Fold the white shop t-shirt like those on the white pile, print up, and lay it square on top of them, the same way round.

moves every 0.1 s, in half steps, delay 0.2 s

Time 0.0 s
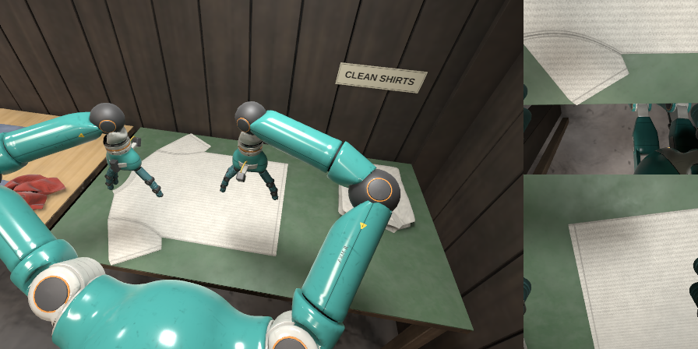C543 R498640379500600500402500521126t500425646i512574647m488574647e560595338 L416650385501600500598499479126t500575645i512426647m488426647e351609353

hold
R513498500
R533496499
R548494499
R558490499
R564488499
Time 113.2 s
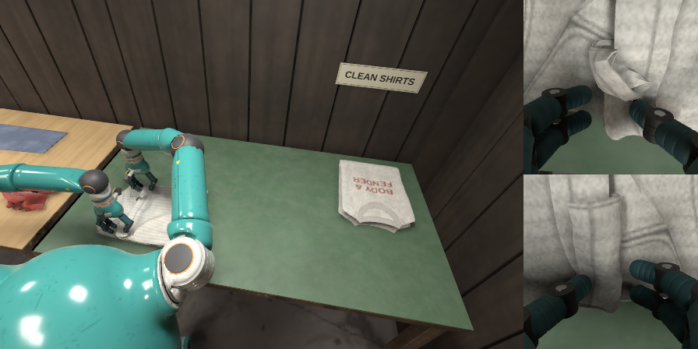C543 R391704438500600500401500510030t500476646i512523646m488523647e453625402 L386705386500600500599500489029t500524645i512477646m488477646e311644380

R486500501 L486500501
R486502501e481500497 L486502501
R485500503 L485502503
R485500503 L485500503
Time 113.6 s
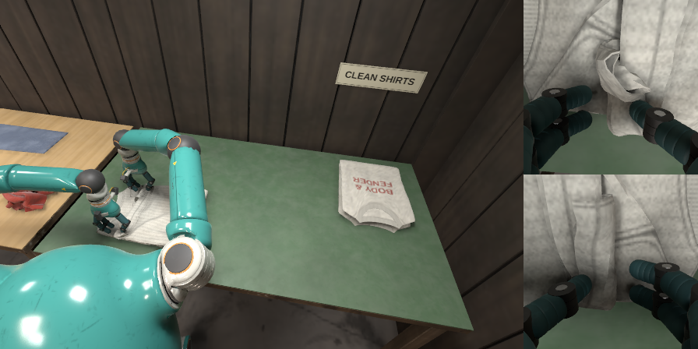C543 R388704438500600500401500510030t500476646i512523646m488523647e451626402 L383705387500600500599500489029t500524645i512477646m488477646e309644379

R486500501 L485500503
R484502500 L486502501e486492491
R483502501 L485502503
R486502501 L485500503
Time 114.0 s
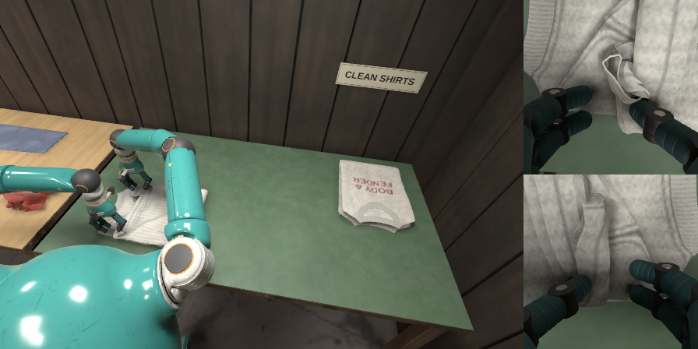C543 R385704438500600500401500510030t500476646i512523646m488523647e447627401 L380705387500600500599500489029t500524645i512477646m488477646e306644377

R486502501 L483502501
R486500501t500501499 L486502501
R486500501 L486500501
R486502501 L487500502
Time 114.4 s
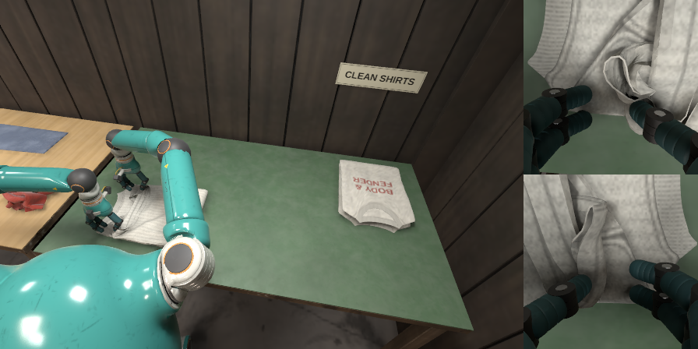C543 R381705438500600500401500510030t500476646i512523646m488523647e443629400 L376705388500600500599500489029t500524645i512477646m488477646e303643375

R487502502 L487500502
R489500501 L489500501
R492500501t500499501
R497500500
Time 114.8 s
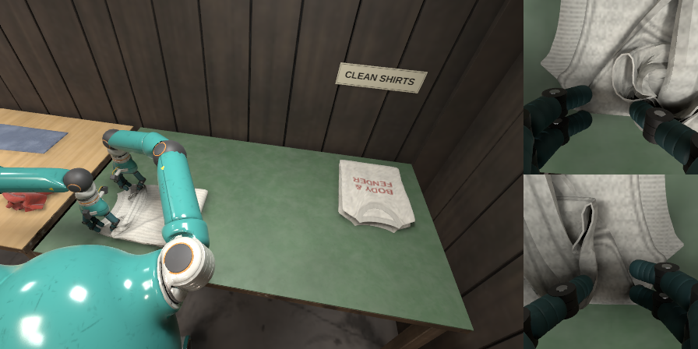C543 R379705439500600500401500510029t500477645i512523646m488523647e441630400 L374705388500600500599500489029t500524645i512477646m488477646e301642373

hold
hold
L499500502
hold
hold
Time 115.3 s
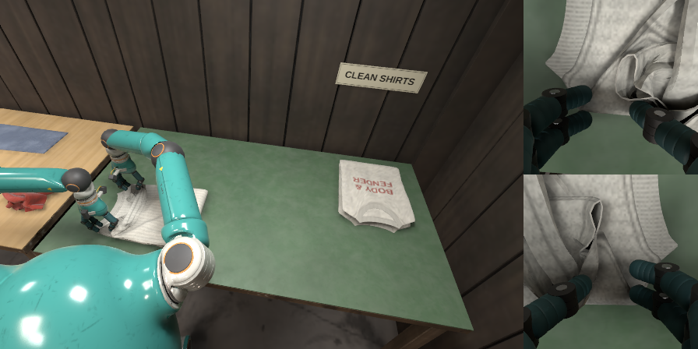C543 R378705439500600500401500510030t500476646i512523646m488523647e440630399 L373705388500600500599500489029t500524645i512477646m488477646e300642373

R500490500 L500492500
R500480500 L500482500
R500476500 L500476500
R500476500 L500474500
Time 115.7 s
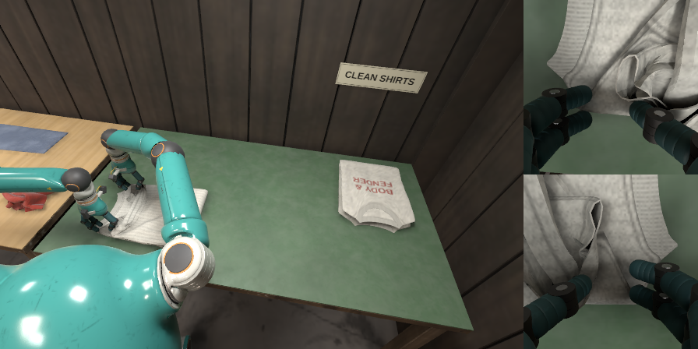C543 R378704439500600500401500510030t500476646i512523646m488523647e440630399 L373705388500600500599500489029t500524645i512477646m488477646e300642373

R500476500 L500476500
R503476500 L502478501
R505480497 L506482502
R511484496e513480500 L512484502
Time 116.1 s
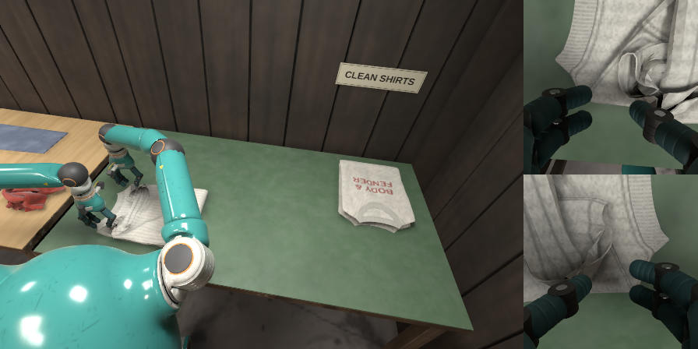C543 R378698439500600500401500510030t500476646i512523646m488523647e440627399 L373699388500600500599500489029t500524645i512477646m488477646e300639373

R528486495 L527486499
R546486492 L545488499
R558494486 L558492499
R564494486e568468503 L565494500
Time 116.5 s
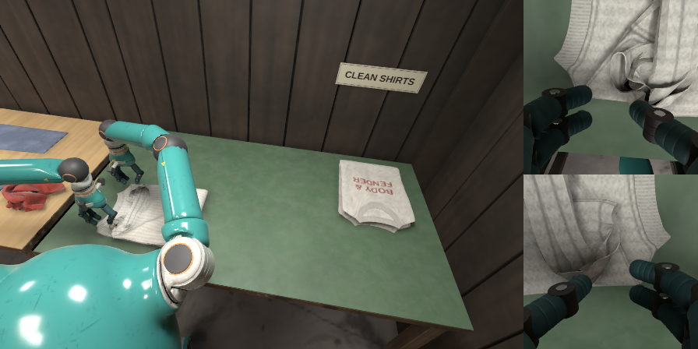C543 R381695438500600500401500510030t500476646i512523646m488523647e444623399 L376696389500600500599500489029t500524645i512477646m488477646e303637374

R567498486 L568498497
R568502487 L569502496
R568506487 L569506498e571496528
R567510489 L568510497
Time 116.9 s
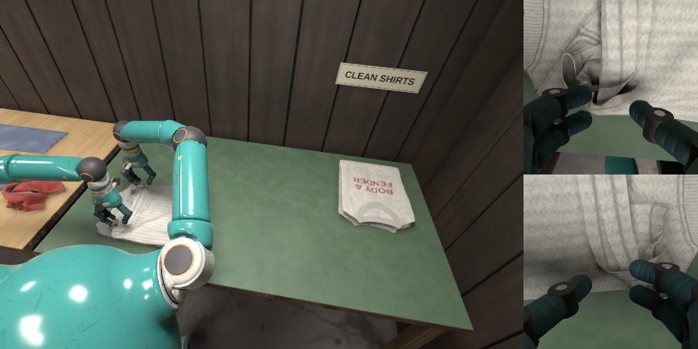C543 R395694435500600500401500510030t500476646i512523646m488523647e459617400 L389695388500600500599500489029t500524645i512477646m488477646e316637382

R552510491e549492494 L552512497
R534512494e528492495 L535512498
R518516497500500500500 L520516498
R510518498 L510520501
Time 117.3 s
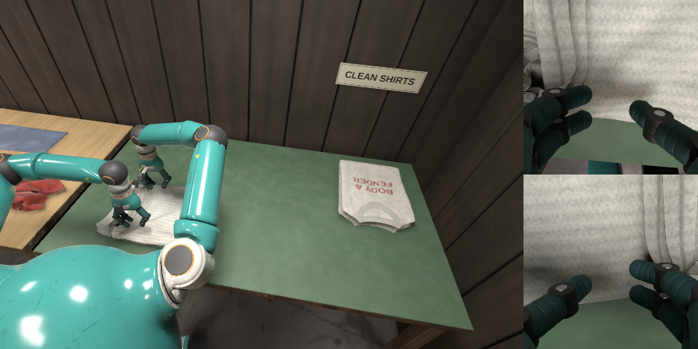C543 R408695433500600500401500511030t500476646i512523646m488523647e472615400 L403696388500600500599500489029t500524645i512477646m488477646e329638387

R507522498 L506522500
R504524498 L503522500
R503522500 L503522500
R501520498 L502520501
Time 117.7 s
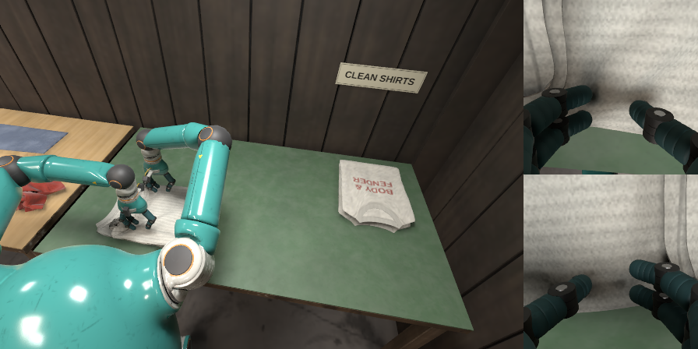C543 R411699432500600500401500511030t500476646i512523646m488523647e475616400 L406700387500600500599500489029t500524645i512477646m488477646e332640388

R501514498 L500512500
R500504500 L500504500502500501500
hold
hold
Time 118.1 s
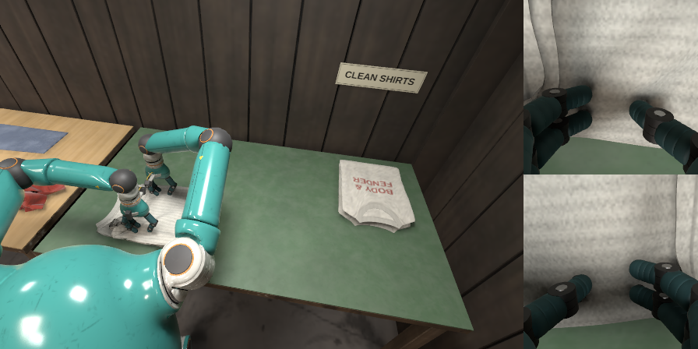C543 R412704432500600500401500511030t500476646i512523646m488523647e475618401 L407704388500600500599500489029t500524645i512477646m488477646e333642389

hold
hold
R497498500500500506500t500494500i500507500m500507500 L497498500500500506500t500507500i500493500m500493500
R492496501501500511500t500486500i500514500m500514500 L494496500502500510500t500514500i500486500m500486500
R492496501501500514500 L492496501501500511500
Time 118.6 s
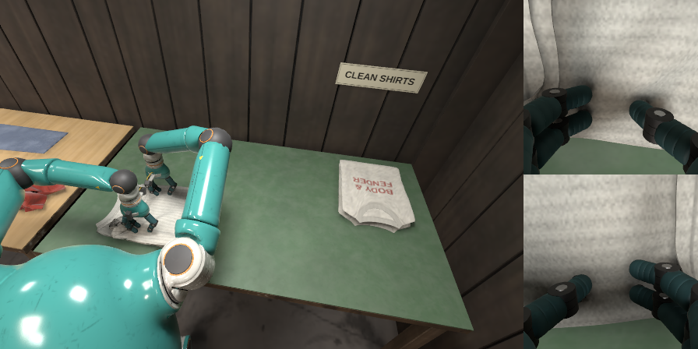C543 R412703432500600500401500511030t500476646i512523646m488523647e475618401 L407704388499600500599501489029t500524645i512477646m488477646e333642389

R492496501501500514500 L489496501501498514500t500509500
R489498501502500513500m500504500 L489496501501500514500
R489498501502502513500 L489496501501500511500m500498500
R486498501501502514500 L489498501501500511500
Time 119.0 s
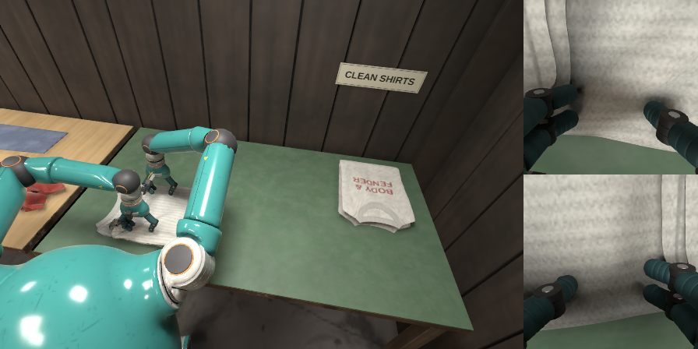C543 R409702432490599501401489510056t500463646i512536646m488536647e479619400 L404703388489599501599511490056t500537645i512464646m488464646e337640389

R486498501501500511500 L487498502501500511500
R486498501502500510500 L486498501501500511500
R485498503502500510500 L483498501501500508500
R482500503501500508500e494498500 L483500501501500508500
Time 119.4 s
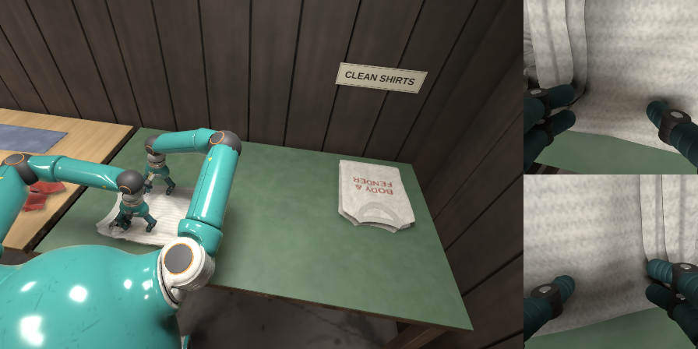C543 R407702433482598502402482511057t500462646i512536646m488536647e481620400 L402703388482598502598518490057t500538646i512464646m488463646e338638389

R479500503499500507500e492498501 L480500502
R479500503e489506504 L480500502500500506500
R477500502500500503500t500500499e488510505 L477500502
R476502501502500504500e485508506 L476500503502500504500
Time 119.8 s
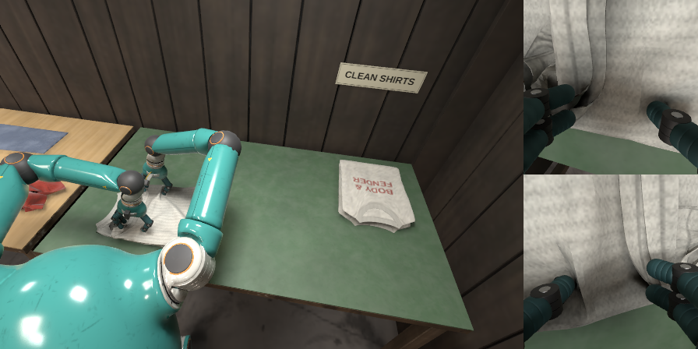C543 R403702433475597503404475511058t500462646i512537646m488536647e481620400 L398703388476597502597524490058t500538646i512463646m488463646e338637389

R473502504500500506500e485502503 L473502504
R473500504t500501500e485504503 L473502504499500504500
R473502504500500503500e479510506 L472502502499500504500
R473502504e481508505 L473500504
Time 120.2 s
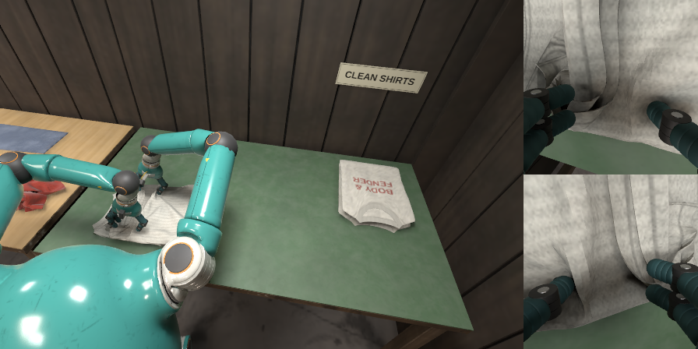C543 R397702434472596503405472511058t500461645i512537646m488536647e477622402 L392703389474596503596527490058t500538646i512463646m488463646e334637388

R475502502e480502502 L473502504
R475500502502500501500 L475502502
R476500503 L475502502
R476502503 L477502502
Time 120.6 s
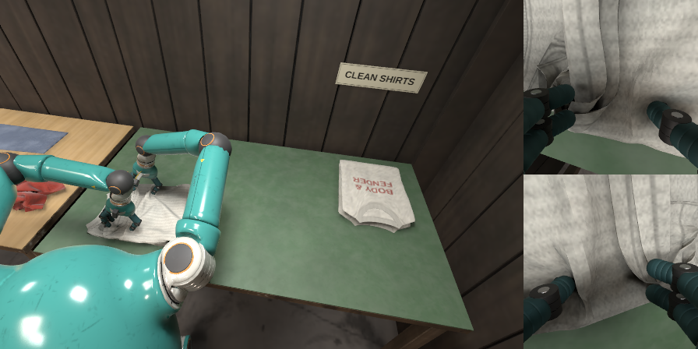C543 R392702434471596503405471511058t500462645i512537646m488536647e473623402 L387703390472596503595528490058t500538646i512463646m488463646e330637387

R479502503 L479500503
R479502500 L479500503
R479500503 L479500503
R479502503t500501501 L480502502
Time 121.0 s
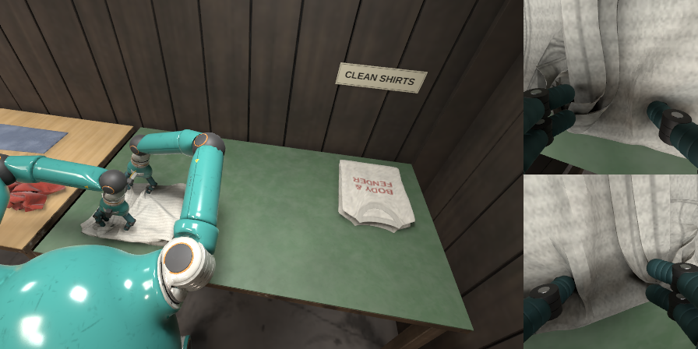C543 R386703435471596503405471511057t500462645i512537646m488536647e468624403 L381703390472596503595528490058t500538646i512463646m488463646e324637385

R482502503 L480502502t500499500
R480502502 L480502502
R482500503 L482500503
R483500501 L483500501
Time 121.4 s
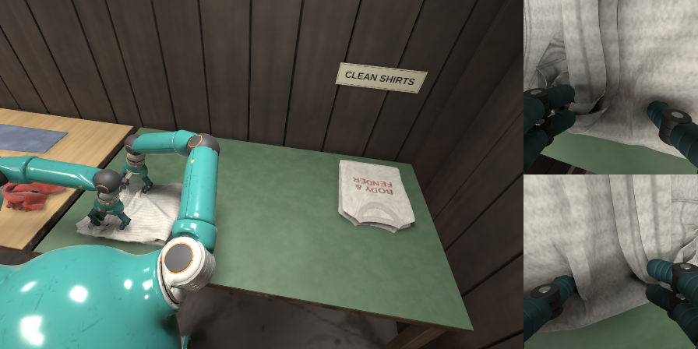C543 R382703435471596503405471511057t500462646i512537646m488536647e464625403 L377704391472596503595528490058t500538646i512463646m488463646e319637384

R483500501 L483500501
R485500503t500500499 L485502503
R485502503 L486502501
R486502501 L486500501
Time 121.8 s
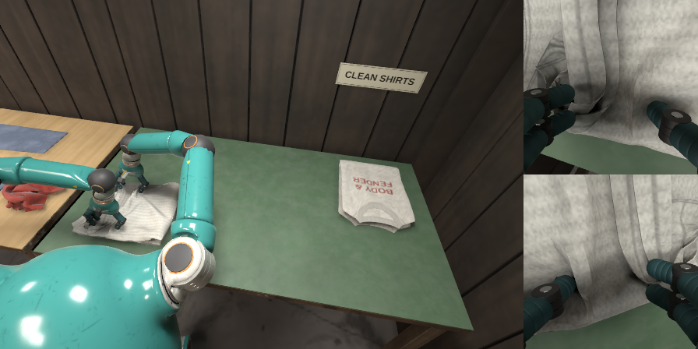C543 R378703436471596503405471511057t500462646i512537646m488536647e460626403 L373704391472596503595528490058t500538646i512463646m488463646e316637382

R487500502 L486500501
Re494496498
R497500500
hold
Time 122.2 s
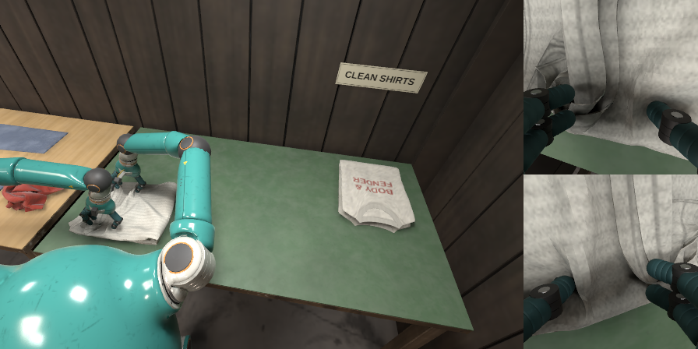C543 R375703436471596503405471511057t500462645i512537646m488536647e458627403 L370704391472596503595528490058t500538646i512463646m488463646e314637381

hold
hold
R504502498 L504500501
R510502498 L510500501
R516500500 L514500499
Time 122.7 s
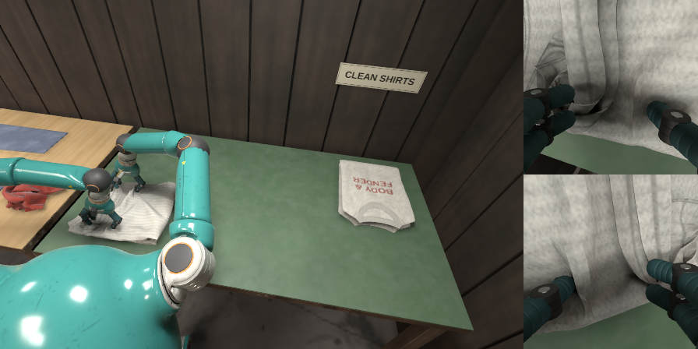C543 R375703436471596503405471511057t500462645i512537646m488536647e458627403 L370704391472596503595528490057t500538646i512463646m488463646e314637381

R518500500 L518500497
R520500498 L520500498t500501500e522492508
R521500497 L521500497e526494509
R524500497 L524502497
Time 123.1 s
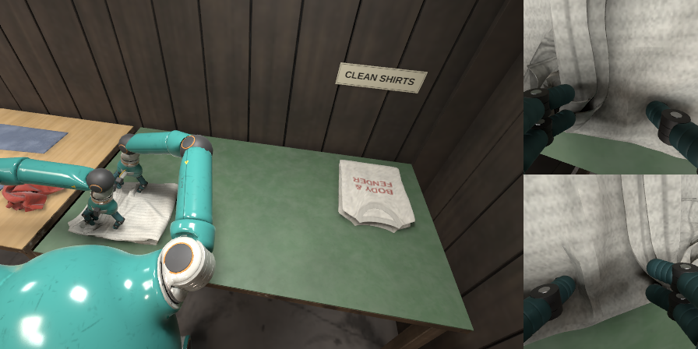C543 R378703436471596503405471511057t500462645i512537646m488536647e460626403 L373704391472596503595528490057t500537646i512463646m488463646e316637383

R527502496 L524504497
R527498496 L527498499
R528500498t500499501 L528500498
R531502497 L529500496
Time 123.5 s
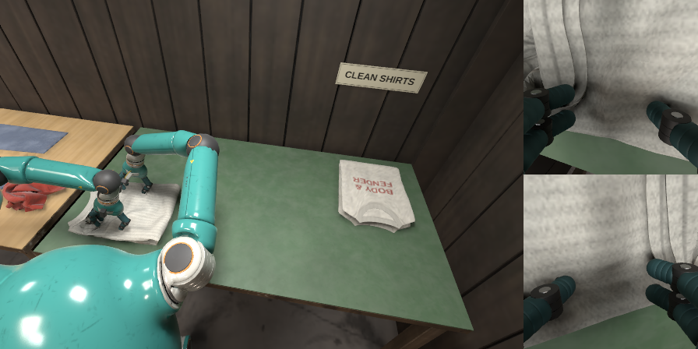C543 R384703435471596504405471511057t500463645i512537646m488536647e467624403 L379704390472596503595528490057t500538646i512463646m488463646e323636385

R529502496e527492496 L531500497
R531500497e527492496 L531500497
R529498496t500499500e527494496 L529500496
R529500496e525492495 L529500496
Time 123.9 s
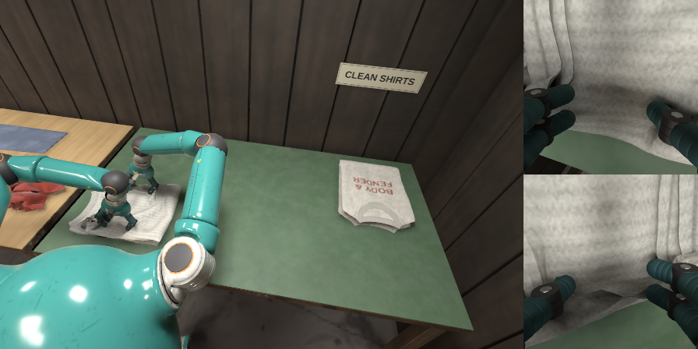C543 R389703434471596504405471511057t500462646i512537646m488536647e472624403 L385704390472596503595528490057t500538646i512463646m488463646e328637387

R528500498 L529500496
R527500496 L528500498
R527502496 L527502496
R524502497 L524500497
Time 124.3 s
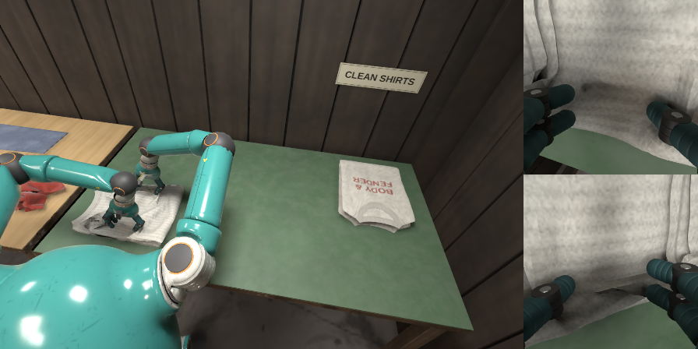C543 R396703434471596504405471511057t500462646i512537646m488536647e477622402 L391704389472596503595528490057t500538646i512463646m488463646e334637389

R523500498t500499499 L523500498502500501500
R520500498 L520500498
R518500497 L518500497500500500500
R515500497 L514500499
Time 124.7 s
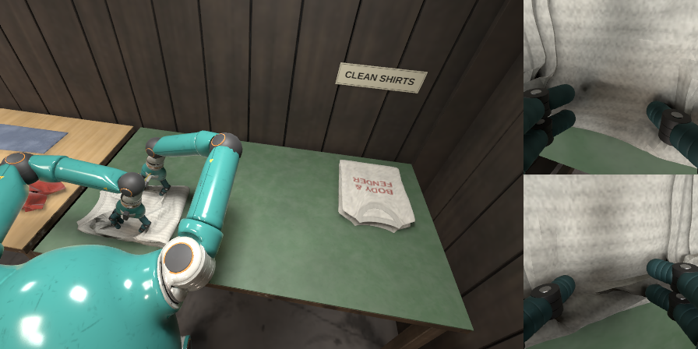C543 R402703433471596504405471511057t500462645i512537646m488536647e483622401 L397704388471596503595529490057t500538645i512463646m488463646e341638390

R513500500 L511500499
R507500501 L508500499
hold
Rt500500501
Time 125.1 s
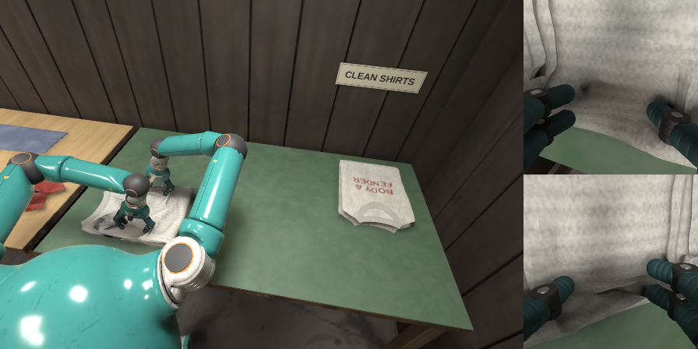C543 R404703433471596504405471511058t500462645i512537646m488536647e485622400 L400704388471596503595529490057t500538645i512463646m488463646e343638390

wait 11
Lt500501500
hold
hold
hold
hold
hold
hold
hold
hold
R500492500 L500492500e498484499
R498482499500500497500 L498482499500500497500e495470496
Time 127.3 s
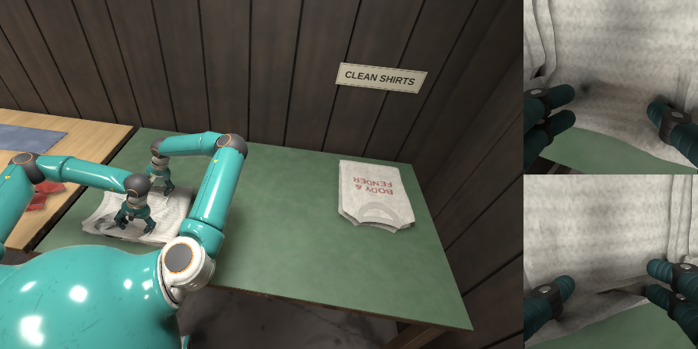C543 R405703433471596503405471511057t500462646i512537646m488536647e486622400 L400704388471596503595529490058t500538645i512463646m488463646e343638390

R498472499500498494500 L497472500498500496500e490460494
R497466500498498493500 L494466500500500494500e485464493
R494460500496500492500 L493460499499500492500t500499500
R490456502498500490500 L490454499498500490500
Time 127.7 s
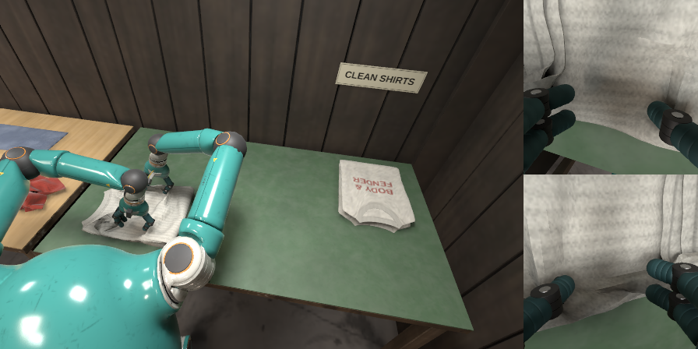C543 R405698433474597503404474510058t500462646i512537646m488536647e484619399 L400699388474597503596526490058t500539645i512463646m488463646e341631389

R481452505499500486500 L480450502498500487500
R471448507499500486500e444472498 L470448501498500487500
R461448509497500485500e436474496 L461448503499500486500
R455450509499500483500e424482497 L455448504497500485500
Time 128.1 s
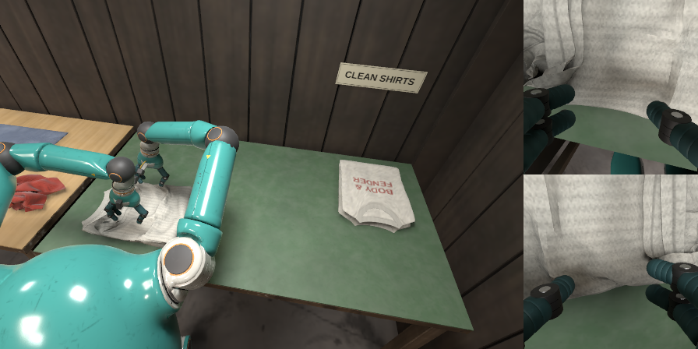C543 R401687434483599501402483511058t500462646i512537646m488536647e476613399 L396688388483599502598517490057t500538645i512463646m488463646e332626386

R453452510499500483500e419486494 L452450504499500483500
R454460511497500485500 L453458503497500485500
R460464511500500487500 L461464503498500487500
R468474510501500490500 L469472503498500490500
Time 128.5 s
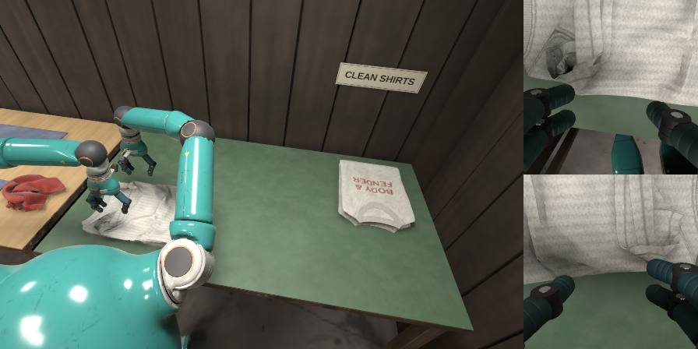C543 R392678435494600500401494511058t500462646i512537646m488536647e463611398 L387678389494600501599507490057t500538646i512463646m488463646e319624381

R482484506500500494500 L483484501500500494500
L494496500
hold
hold
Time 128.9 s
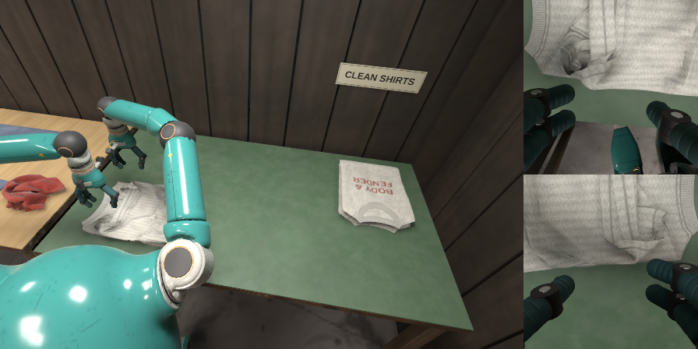C543 R387673437500600499401500511058t500462646i512537646m488536647e450611397 L382673389500600500599500490057t500538646i512463646m488463646e310623376

R517502499t500504500i500496500m500496500 L500500500500494500500t500504500i500496500m500496500
R532502496t500512500i500488500m500488500 L499500502500488500500t500513500i500487500m500487500
R541500495t500512500m500488500 L499500502500484500500t500518500i500482500m500482500
R542500494t500513500i500488500m500488500e541482498 L500502503500484500500
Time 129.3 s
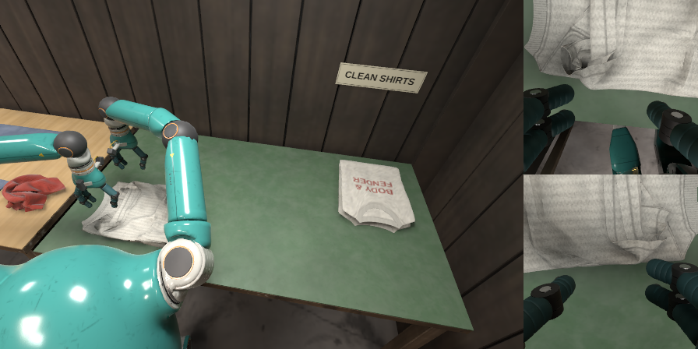C543 R389673436500600500401500511055t500463646i512535646m488535647e452611397 L382673390500600500600500493060t500539646i512462646m488462647e309623376

R541502492t500505498i500497499m500497499e538484498 L500502503500484500500m500492500
R541502492t500515495i500489497m500489497 L500502503500482500500
R542504494t500502500i500499500m500499500 L500504503500480500500
R542504494t500512497i500491498m500491498 L500504506500480500500
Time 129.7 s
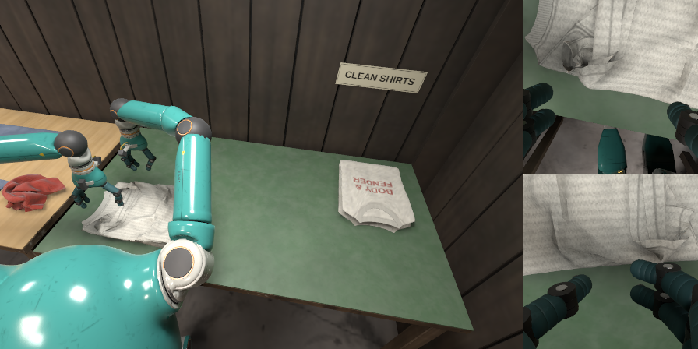C543 R398673435500600500401500511030t500476645i512524646m488524646e461608397 L382674390500600500600500505093t500556646i512446646m488446647e309622376

R542506494501500498500t500497502i500501501m500501501 L500504506500480500500
R542506491t500506499i500496500m500495499 L500504506500478500500
R541504492t500494502i500502502m500502501 L502506507500476500500e501492498
R541506492m500502501 L502506507500476500500
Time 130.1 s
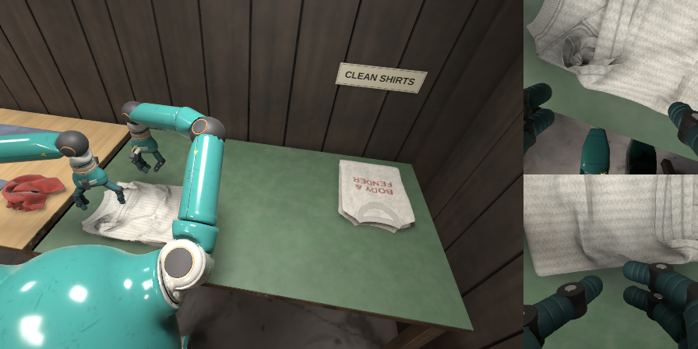C543 R409675433500600501401500511018t500483644i512518645m488518645e473606396 L382675391500600500597500523093t500556646i512445646m488445647e310622376

R538508493e533494491 L501506508500476500500
R535508493e531494492 L502506510500476500500
R532506493e529498493 L502508510500474500500
R532508493e529500493 L502508510501474498500
